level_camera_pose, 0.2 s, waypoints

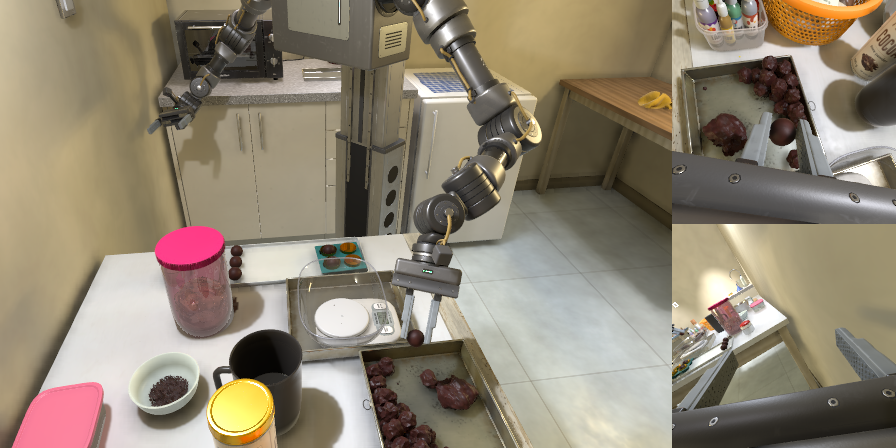R -576 556 1459, -12 7 -99, -96 23 14, 110. L 143 568 534, -20 74 -64, -95 0 30, 28. Base. Camera 711, 1 54 84, 100 -1 0
R356639615488507401404523514110 L536642384480574436405500530028 B500500500

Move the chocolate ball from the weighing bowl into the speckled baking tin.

L545642372480574436405500530027
